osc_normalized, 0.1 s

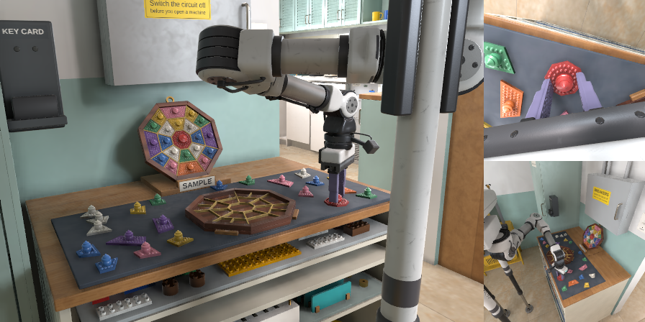R 546 7 31, 0 1 -100, -65 76 0, 36. Base. Camera -309 513 365, 93 -29 -24, -30 -95 -3

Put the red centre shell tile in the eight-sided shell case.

[-0.001, 0.004, -0.001, 0.000, 0.000, 0.000, 1.00, 0.000, 0.000, 0.000]
